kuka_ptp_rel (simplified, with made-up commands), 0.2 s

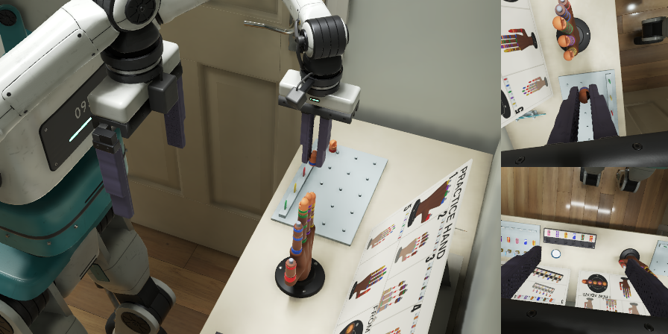R joints 142 30 -97 87 -44 111 -117, 360 -139 477, 0 0 -100, 0 100 0, 128. L joints 114 40 -103 94 -72 91 -38, 478 202 248, 0 0 -100, -100 0 0, 15. Torso joints 372. Base. Camera 729 -650 1094, -29 65 -70, 92 40 -1

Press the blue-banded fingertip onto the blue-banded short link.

L: PTP_REL {A1 0.38, A2 -7.28, A3 2.02, A4 -4.94, A5 1.94, A6 1.44, A7 3.00}
L: GRIP(0.0)
